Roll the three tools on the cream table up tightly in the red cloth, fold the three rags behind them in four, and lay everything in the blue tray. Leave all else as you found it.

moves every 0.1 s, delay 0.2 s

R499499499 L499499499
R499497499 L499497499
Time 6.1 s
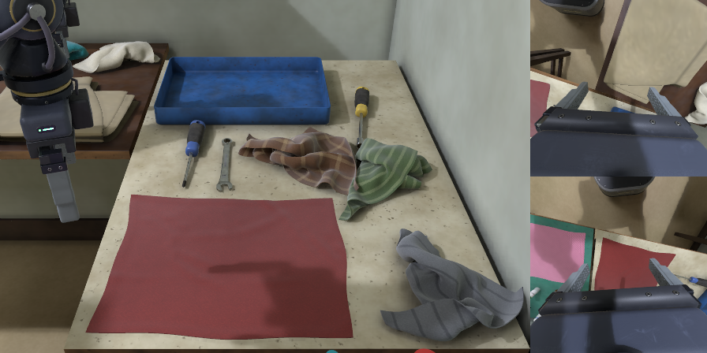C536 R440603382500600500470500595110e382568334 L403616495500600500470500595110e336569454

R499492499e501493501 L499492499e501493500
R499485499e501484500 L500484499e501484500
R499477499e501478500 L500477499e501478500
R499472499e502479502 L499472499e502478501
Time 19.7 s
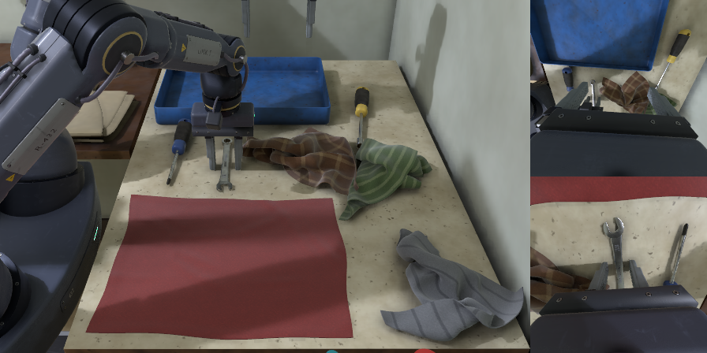C536 R482653465500600501400500500038e451560401 L507603506500600500600500499110e429540496

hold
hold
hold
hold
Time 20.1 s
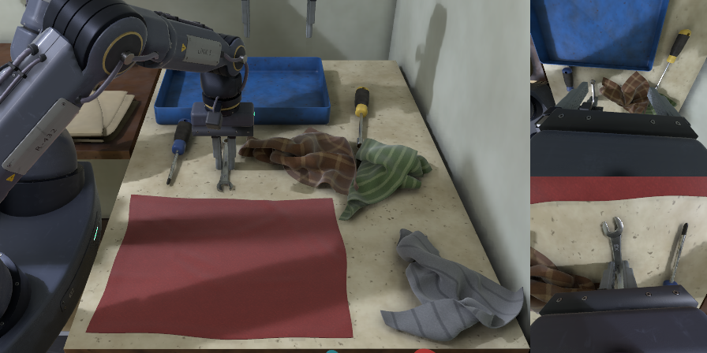C536 R481653465500600501400500500013e451560401 L507603506500600500600500499110e429540496

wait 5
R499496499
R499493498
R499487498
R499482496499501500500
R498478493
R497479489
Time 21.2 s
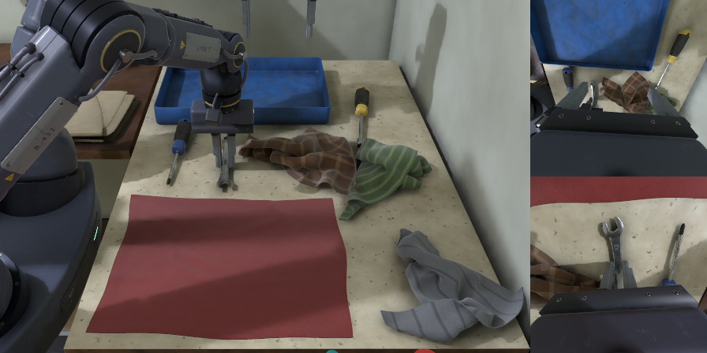C536 R481650464500600501400500500013e450558400 L507603506500600500600500499110e429540496

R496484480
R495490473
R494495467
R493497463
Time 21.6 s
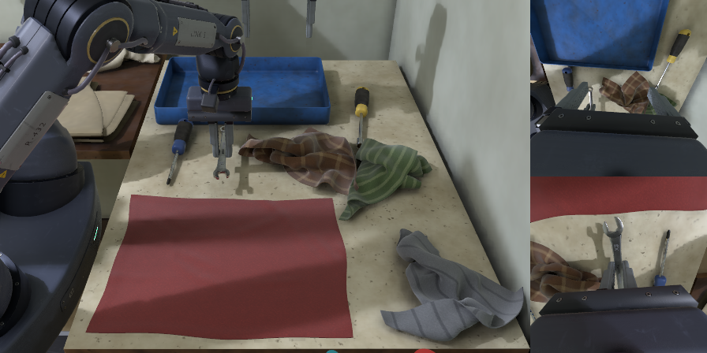C536 R480643459500600500400500501013e448552393 L507603506500600500600500499110e429540496

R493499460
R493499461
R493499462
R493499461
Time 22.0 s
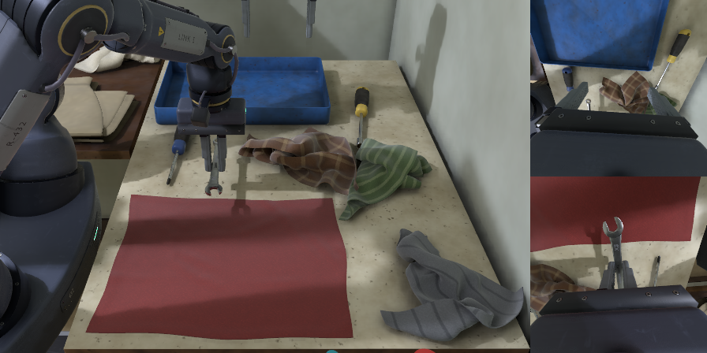C536 R478642444500600500400500501013e445545381 L507603506500600500600500499110e429540496

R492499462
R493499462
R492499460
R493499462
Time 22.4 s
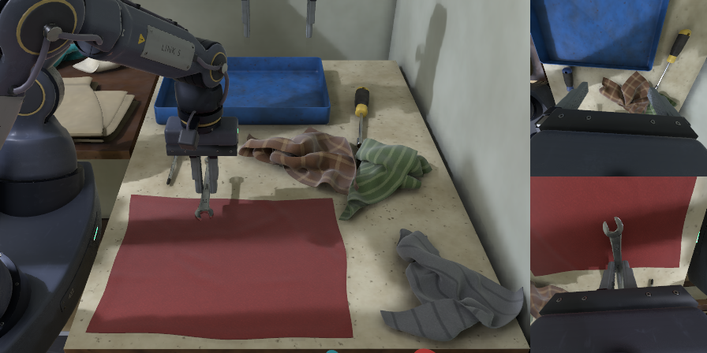C536 R475642426500600500400500501013e441540370 L507603506500600500600500499110e429540496

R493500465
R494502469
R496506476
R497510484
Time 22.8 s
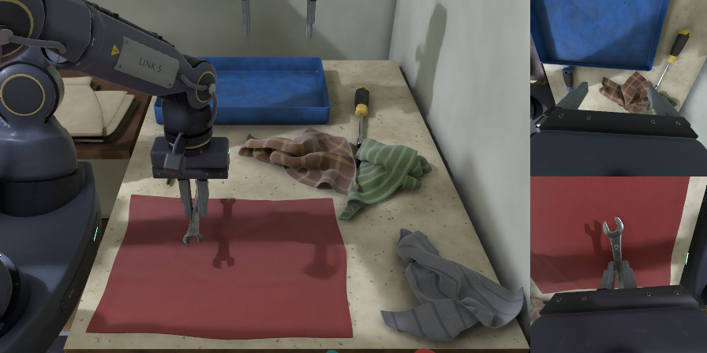C536 R472642413500600500400500501013e437537360 L507603506500600500600500499110e429540496

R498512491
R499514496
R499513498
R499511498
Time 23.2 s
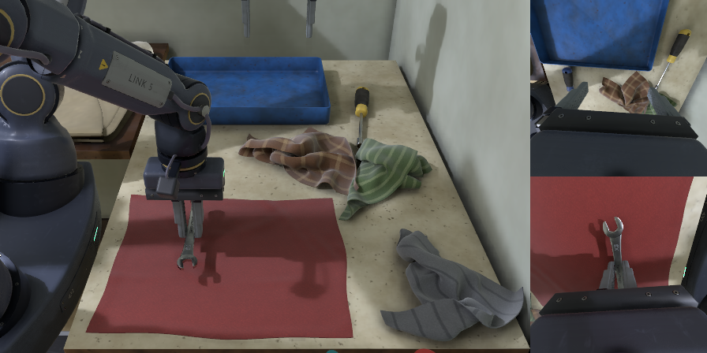C536 R472647408500600500400500501013e438538359 L507603506500600500600500499110e429540496

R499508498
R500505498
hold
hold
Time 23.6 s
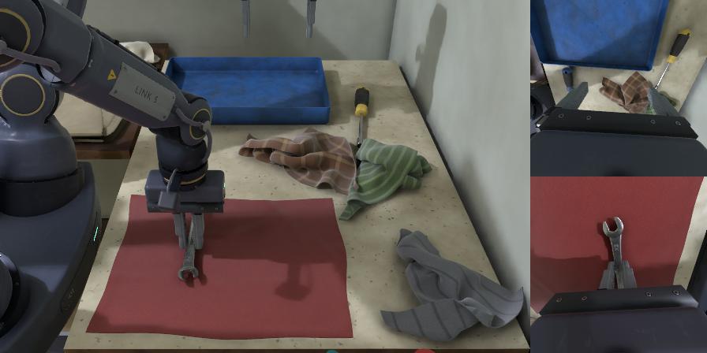C536 R472651407500600500400500501013e440539360 L507603506500600500600500499110e429540496

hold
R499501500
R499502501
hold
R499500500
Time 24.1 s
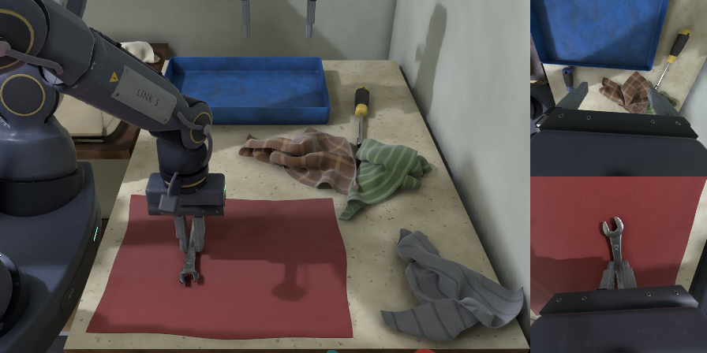C536 R472652407500600500400500501013e440539360 L507603506500600500600500499110e429540496

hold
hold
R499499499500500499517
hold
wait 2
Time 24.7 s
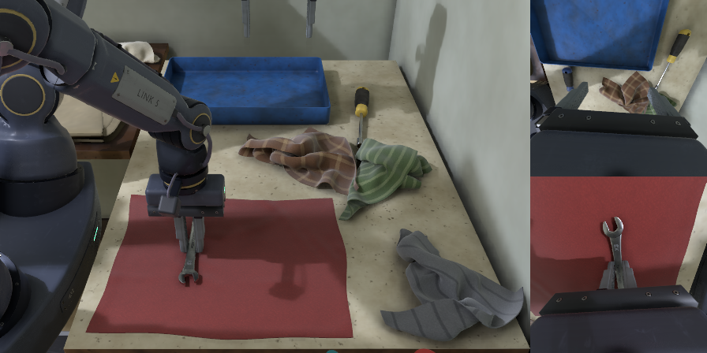C536 R472652407501600500400501501013e440539361 L507603506500600500600500499110e429540496

hold
hold
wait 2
R499497500500500500524
R499493500501501500500
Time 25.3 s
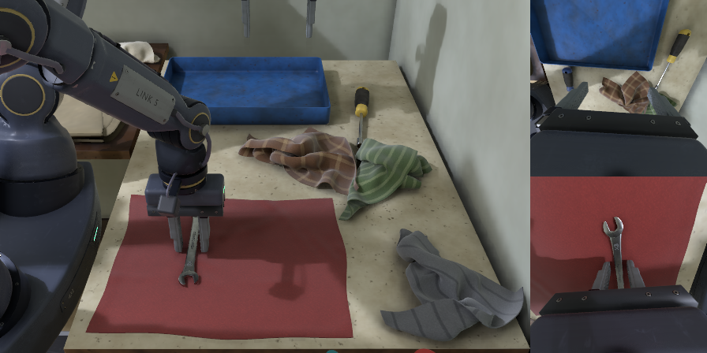C536 R472652407501600500400501501030e440539361 L507603506500600500600500499110e429540496

R500485501501503500500
R500479502500505501500
R499476504500507501500
R499477506500509500500
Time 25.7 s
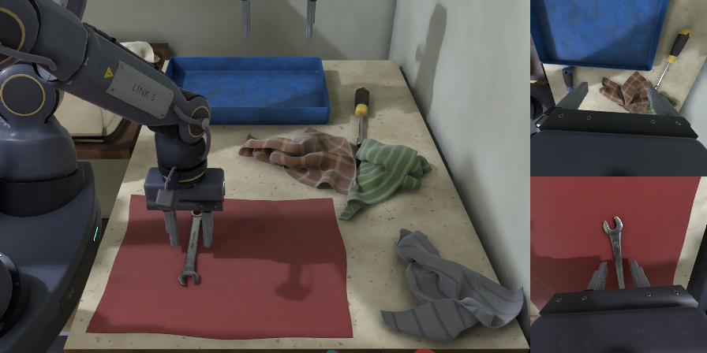C536 R472647408500600500400500505054e438537359 L507603506500600500600500499110e429540496

R499481509500512500500
R498486512500514500500
R497491515500517500500
R497495517500518500500
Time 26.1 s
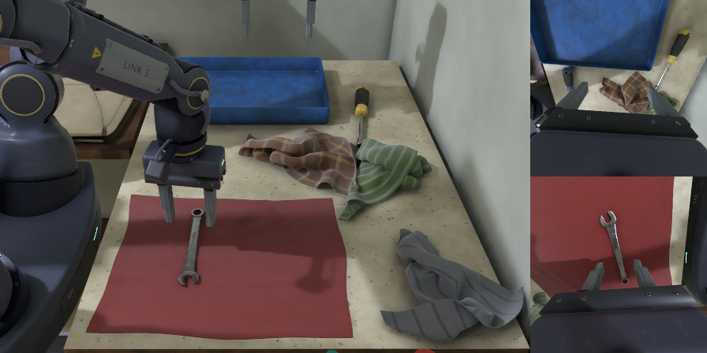C536 R471639412500600500402500521054e434535360 L507603506500600500600500499110e429540496

R497496517500519500500
R497496517500518500500
R497496517500518500500
R497495518500519500500
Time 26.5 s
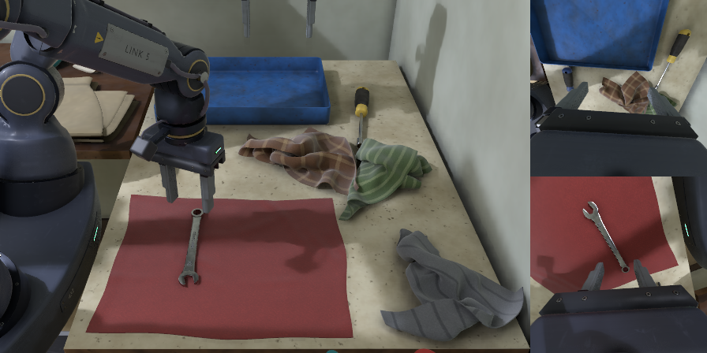C536 R471638419500600500411500545054e433535365 L507603506500600500600500499110e429540496

R497495518500519500500
R497495518501519500500
R497496517501518500500
R497496517500518500500
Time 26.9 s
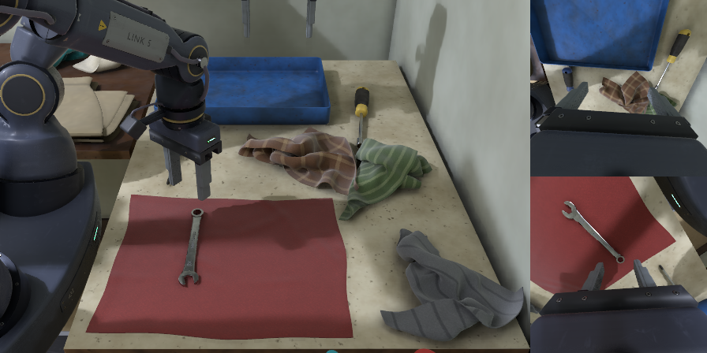C536 R470636427500600500426500568054e433535371 L507603506500600500600500499110e429540496

R497496517500518500500
R497496517500518500500
R497495517500519500500
R497495518500519500500
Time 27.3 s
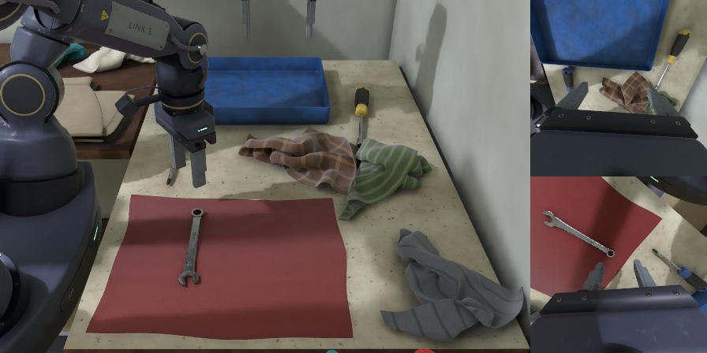C536 R469634434500600500446500584054e432536377 L507603506500600500600500499110e429540496

R497496517500519500500
R497496517500518500500
R497495517500518500500
R497495517501518500500
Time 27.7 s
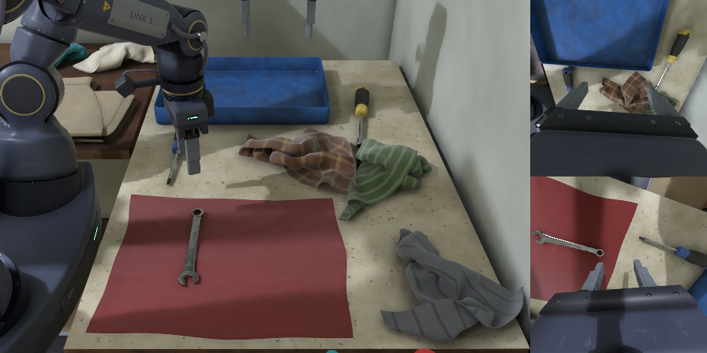C536 R468633441499600500471500596054e430537384 L507603506500600500600500499110e429540496

R497496517501519500500
R497497517500518499500
R498498516500518499500
R497499516500518500500
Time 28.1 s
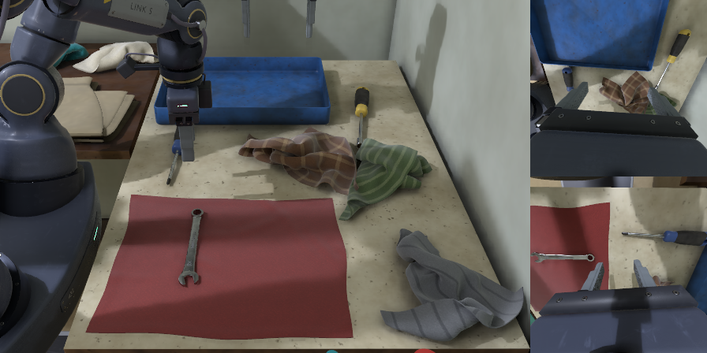C536 R467631449500600500497500600054e428538390 L507603506500600500600500499110e429540496

R498500515500518500500
R497501514500517500500
R497501514500517500500
R498501514500517500500
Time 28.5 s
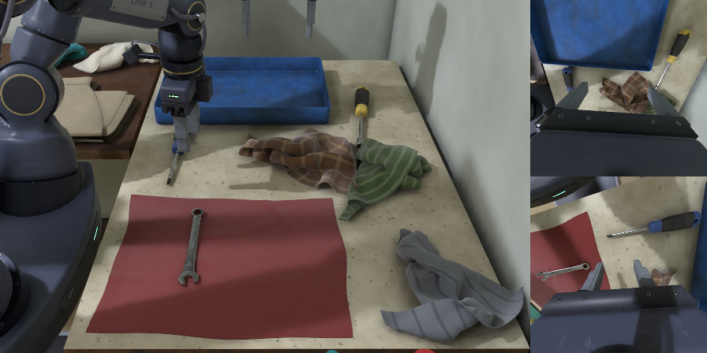C536 R467631455500600500523500597054e427540396 L507603506500600500600500499110e429540496

R498500514501517500500
R498501514501518500500
R498501514500518500500
R498501514500518500500
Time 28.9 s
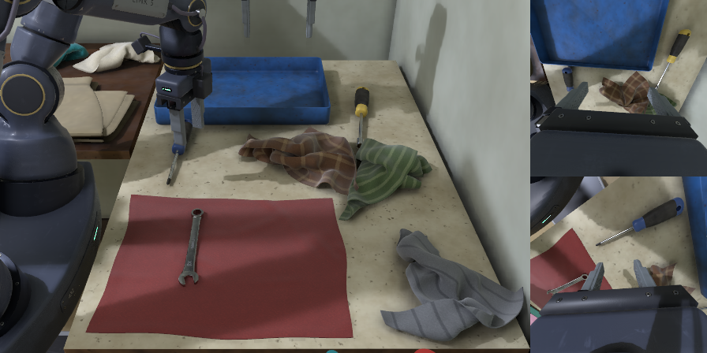C536 R466632462499600501546500589054e425542402 L507603506500600500600500499110e429540496

R497500514500517500500
R497500514500517499500
R498501514500517499500
R498501514500518500500
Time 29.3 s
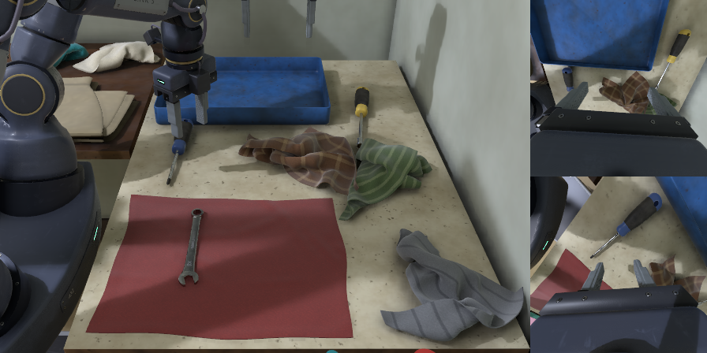C536 R465633468500600500567500574054e424546408 L507603506500600500600500499110e429540496

R498501515500518500500
R497501515501518500500
R497501514501517500500
R498501514500517500500
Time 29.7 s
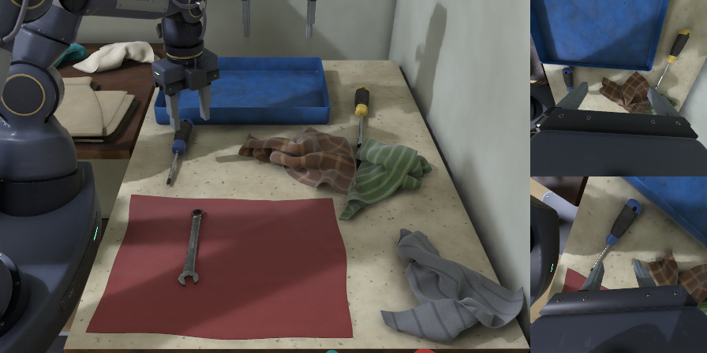C536 R465633474499600500584500555054e422549413 L507603506500600500600500499110e429540496

R498501514500517500500
R498501514500518500500
R498500514500518500500
R497501514500517500500
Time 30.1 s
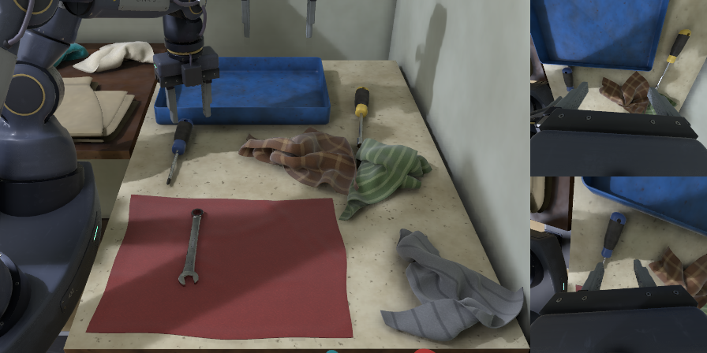C536 R465634480499600500595501532054e421554419 L507603506500600500600500499110e429540496

R497503513500516499500
R498506513500515499500
R498509511501512500500
R499510508501509500500
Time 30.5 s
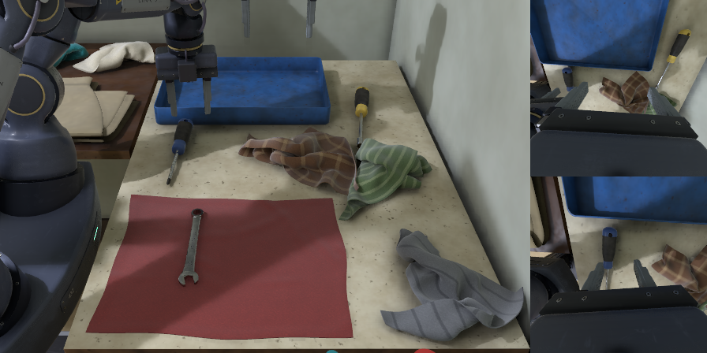C536 R464635486500600500600500509054e420559424 L507603506500600500600500499110e429540496

R500509505500506500500
R499506503
hold
R499500500
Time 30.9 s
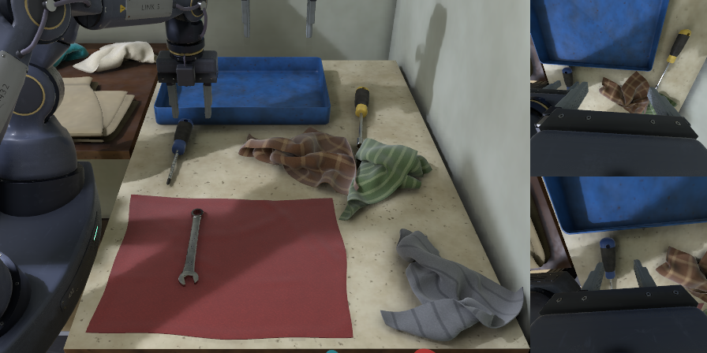C536 R464639489499600500600501500054e421562426 L507603506500600500600500499110e429540496

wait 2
R498500499
R496501500500501500500
R493504501
R491507501501502499500
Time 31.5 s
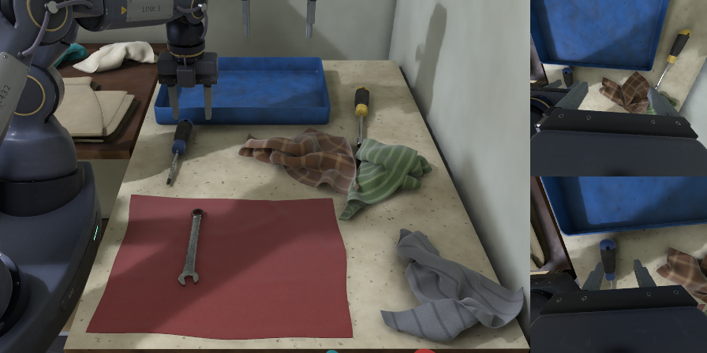C536 R464640489499600500600501500054e421562426 L507603506500600500600500499110e429540496

R490510501501502499500
R490511501500502500500
R493514501
R495516501500501500500
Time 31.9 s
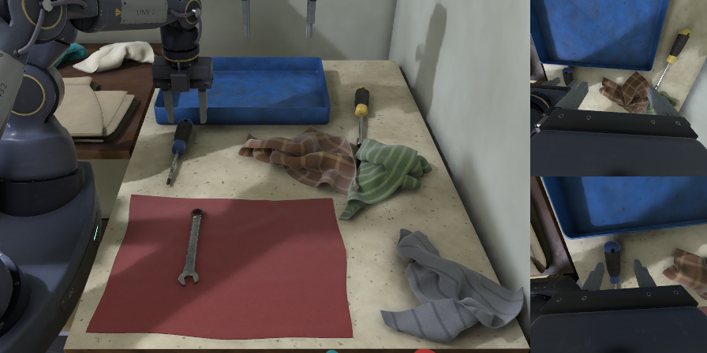C536 R460643490500600501600500497054e418563427 L507603506500600500600500499110e429540496

R497517500
R498515499
R500511499
R500506499
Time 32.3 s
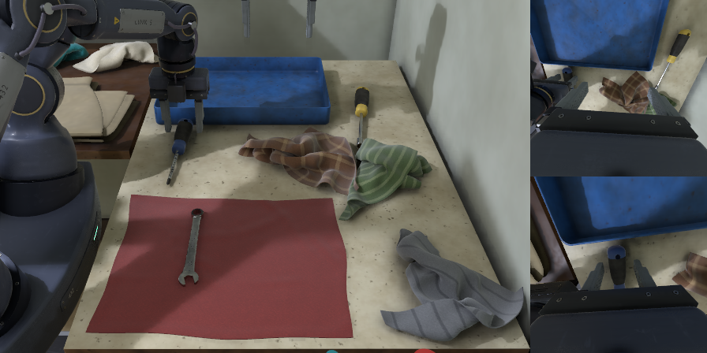C536 R459650491500600500600500496054e418565429 L507603506500600500600500499110e429540496

R499502499
R499500499
hold
hold
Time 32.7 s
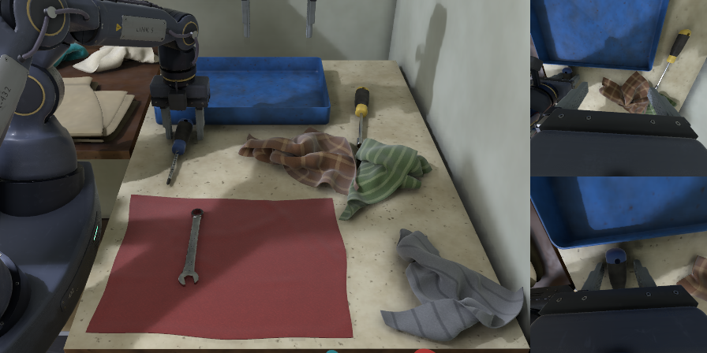C536 R459653491500600500600500496054e418566429 L507603506500600500600500499110e429540496

R499499499500500500460
R499499499500500500460
R499499499500500499460
R499499499500500499460
R499499499500500500463
hold
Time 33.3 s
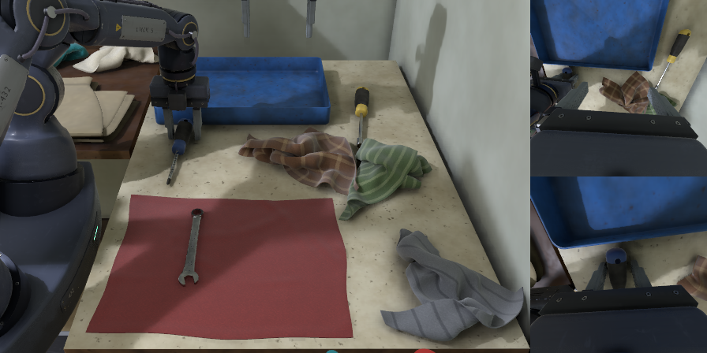C536 R459653491500600500600500496034e418566430 L507603506500600500600500499110e429540496

hold
hold
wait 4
R500496499
R500492499500499500500
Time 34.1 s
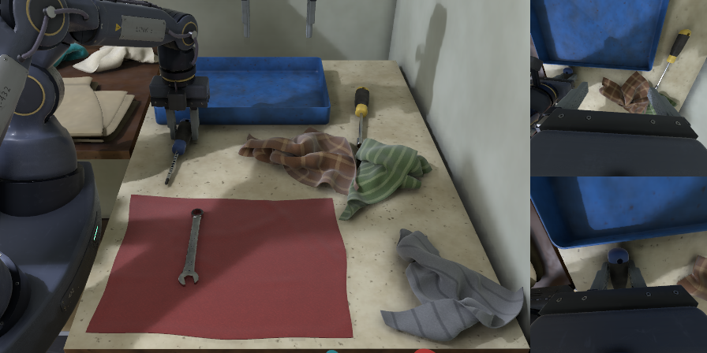C536 R459653491500600500600500496033e418566429 L507603506500600500600500499110e429540496

R500485498500497500500
R500479496500495500500
R501472495500494500500
R502470495500494500500
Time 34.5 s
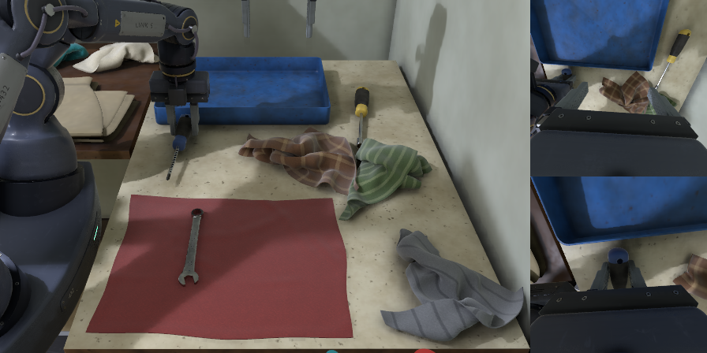C536 R459647490500600500600500500033e418563428 L507603506500600500600500499110e429540496

R502471494500493500500
R501475491499492500500
R502481487500489500500
R503487482500485500500
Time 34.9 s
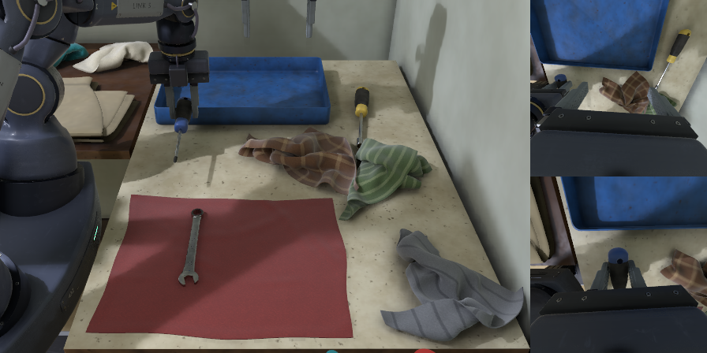C536 R460636488500600500600500510033e418558424 L507603506500600500600500499110e429540496

R504493478500483500500
R504495476499482499500
R503497476499482500500
R504497475500481500500
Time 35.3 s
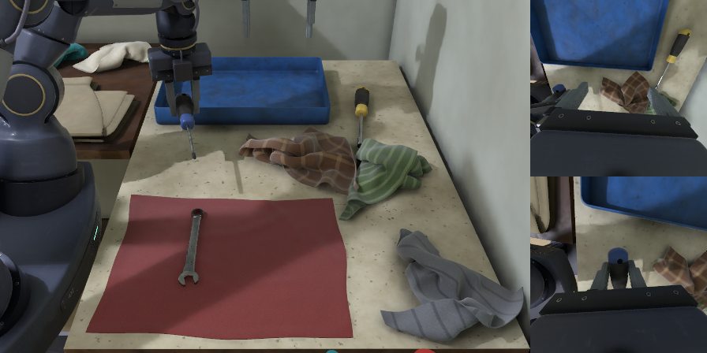C536 R462633480500600500595500532033e419552418 L507603506500600500600500499110e429540496

R504498475500481500500
R504497475500482500500
R504497475499482500500
R505497475500482500500
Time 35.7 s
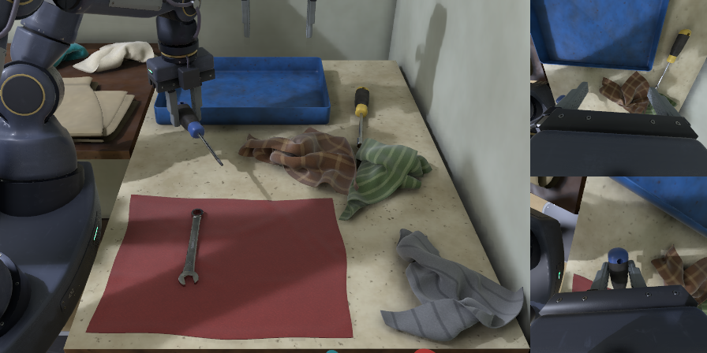C536 R464632470500600500583500556033e421546410 L507603506500600500600500499110e429540496

R504498476500481500500
R504497475500481500500
R504497475499482500500
R504497475499482500500
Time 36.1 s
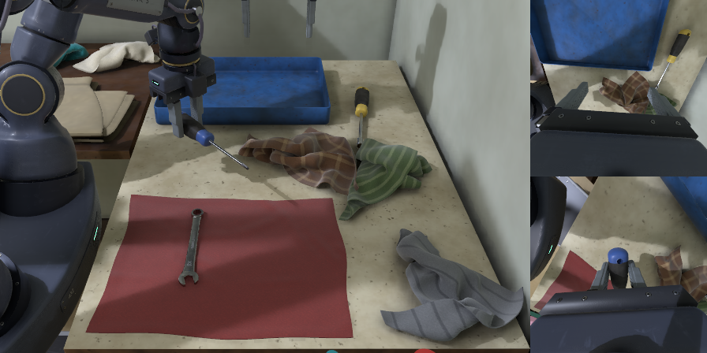C536 R466632461500600500565500576033e423542402 L507603506500600500600500499110e429540496

R504498476500482500500
R504497476500482500500
R504497476500482499500
R504497475500481499500
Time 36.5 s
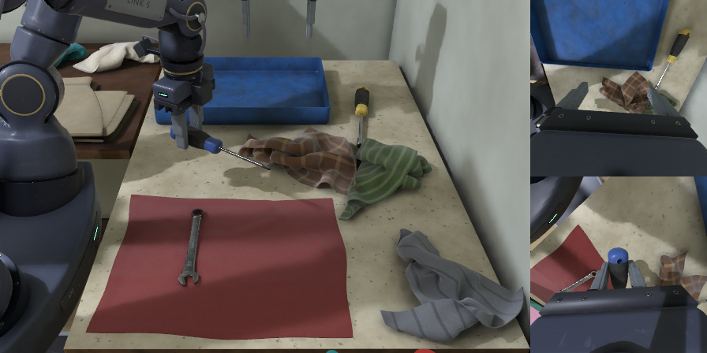C536 R468631451500600500543500590033e425538394 L507603506500600500600500499110e429540496

R504498475500481500500
R504498475499482500500
R504498475499482500500
R503498476500482500500
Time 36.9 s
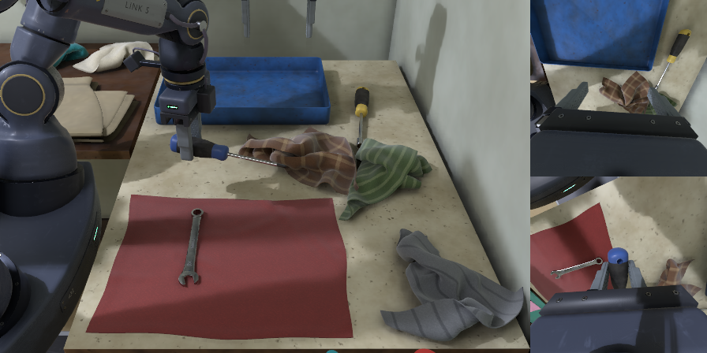C536 R470630441500600500517500598033e427536386 L507603506500600500600500499110e429540496

R503499477500482500500
R503500479500483500500
R501500487500489500500
R500500494
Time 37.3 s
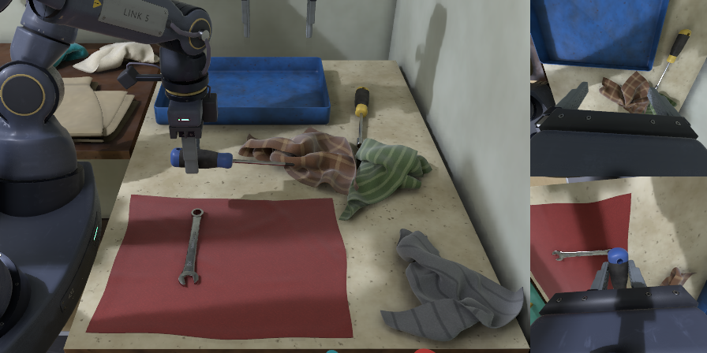C536 R471630432500600500492500600033e428534378 L507603506500600500600500499110e429540496

hold
hold
R501500491500493499500
R502501482500486499500
R503502477500482500500
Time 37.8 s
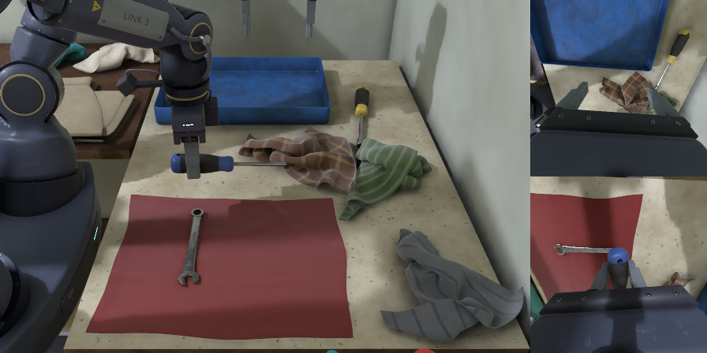C536 R471630430500600500487500599033e428534376 L507603506500600500600500499110e429540496

R502502477500482500500
R503502478500482500500
R502502478500482500500
R502502479500482500500
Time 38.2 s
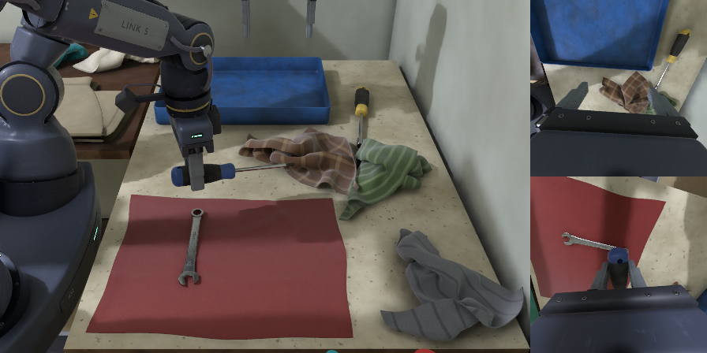C536 R473632422500600500463500593033e429533369 L507603506500600500600500499110e429540496

R502502478500482500500
R502502478500482500500
R503502478500483499500
R503503478500483499500
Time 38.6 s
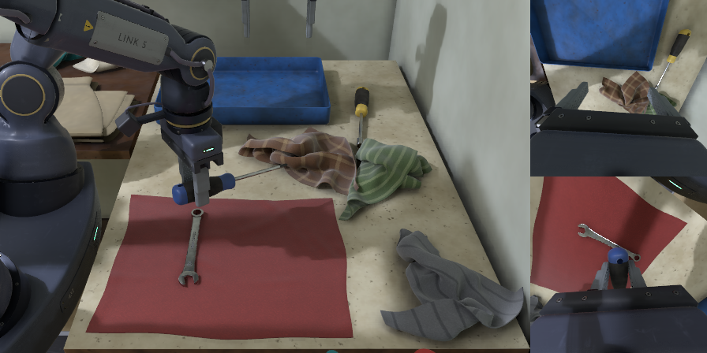C536 R474633413500600500441500580033e429533362 L507603506500600500600500499110e429540496

R502502479500482500500
R502502479500482500500
R503502478500482500500
R502502478500483500500
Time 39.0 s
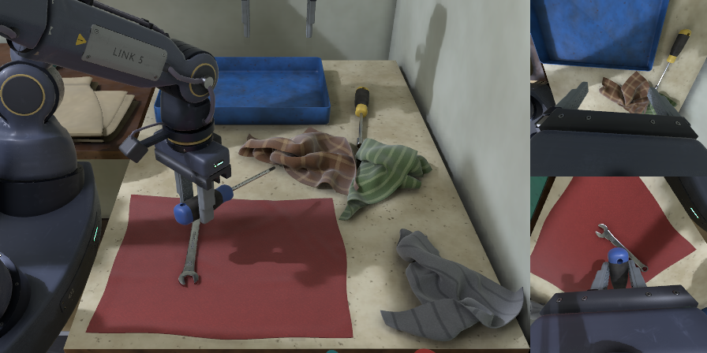C536 R475634404500600500422500562033e429533356 L507603506500600500600500499110e429540496

R502502479500483500500
R502502479500482499500
R503503478500482499500
R503503478500483500500
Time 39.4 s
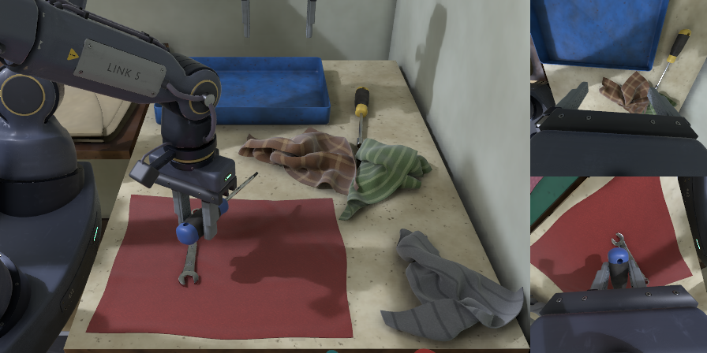C536 R476635396500600500409500541033e428533351 L507603506500600500600500499110e429540496

R503502478500483500500
R502503481500484500500
R501505483500486500500
R501508487500489500500
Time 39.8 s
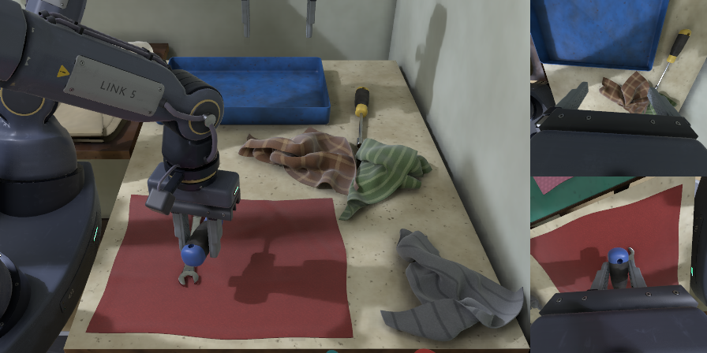C536 R478637387500600500401500517033e427534346 L507603506500600500600500499110e429540496

R500511491500493499500
R500513495500496499500
R499514497500498500500
R499514497
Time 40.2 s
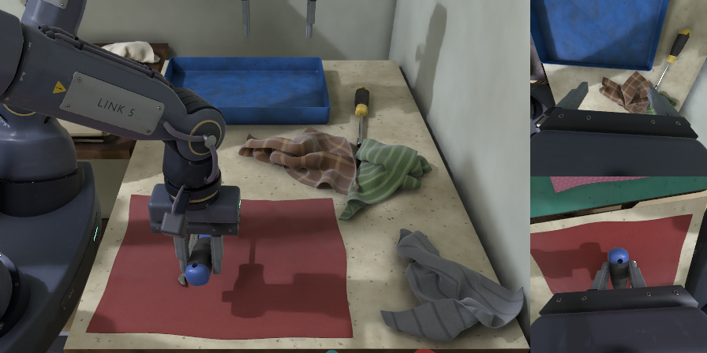C536 R478641382501600500400501503033e429535344 L507603506500600500600500499110e429540496

R499512498500499500500
R499508498
R499505499
hold
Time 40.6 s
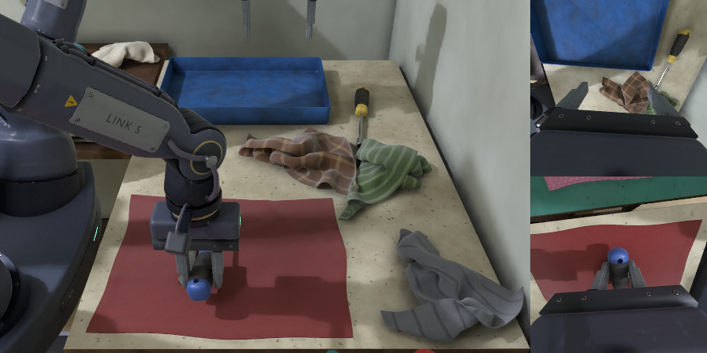C536 R478646382500600500400500501033e432536345 L507603506500600500600500499110e429540496

hold
hold
R500503500501499500500
R501508500
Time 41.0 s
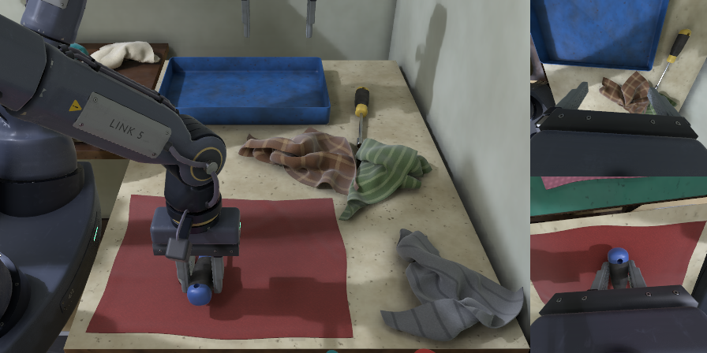C536 R478647381500600500400500501033e432536345 L507603506500600500600500499110e429540496

R501511500
R500510500e508503507
R500506500
hold
